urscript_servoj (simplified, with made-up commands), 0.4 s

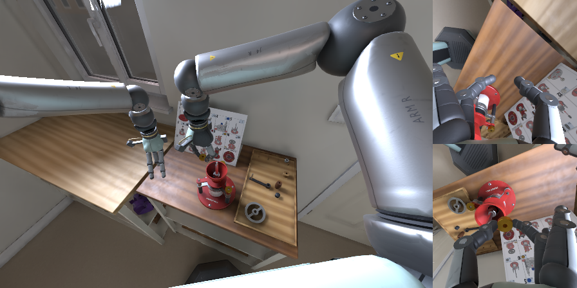R joints 121 9 -112 99 -70 27 131, 496 -3 272, 0 -1 -100, 68 74 -1, 22, tips 0 -21 144, 23 89 140, 0 19 146, -23 78 144. L joints 114 26 -127 92 -63 20 -24, 581 187 185, 1 0 -100, 100 3 1, 32, tips 0 26 145, 23 -102 129, 0 -24 147, -23 -102 129. Torso joints 830. Base. Camera 136 -9 699, 70 -9 -71, -13 -99 0
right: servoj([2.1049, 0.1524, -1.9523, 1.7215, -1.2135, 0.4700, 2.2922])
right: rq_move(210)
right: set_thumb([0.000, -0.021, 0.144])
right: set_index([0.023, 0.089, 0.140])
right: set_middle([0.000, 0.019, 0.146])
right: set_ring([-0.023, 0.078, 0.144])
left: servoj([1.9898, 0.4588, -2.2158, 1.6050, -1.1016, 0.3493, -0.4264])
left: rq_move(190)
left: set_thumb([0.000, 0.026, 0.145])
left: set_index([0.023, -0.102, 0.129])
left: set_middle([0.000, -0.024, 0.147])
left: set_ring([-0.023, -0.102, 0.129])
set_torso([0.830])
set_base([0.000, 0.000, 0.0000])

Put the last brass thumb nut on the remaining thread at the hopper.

right: servoj([1.9742, 0.0903, -1.9778, 1.7020, -1.1574, 0.3523, 2.4218])
right: rq_move(240)
right: set_thumb([0.000, -0.009, 0.140])
right: set_index([0.023, 0.090, 0.139])
right: set_middle([0.000, 0.001, 0.139])
left: servoj([1.9917, 0.4593, -2.2152, 1.6059, -1.1027, 0.3505, -0.4263])
left: rq_move(189)
left: set_middle([0.000, -0.025, 0.147])
left: set_ring([-0.023, -0.103, 0.129])
set_torso([0.829])
set_base([0.000, 0.000, 0.0002])
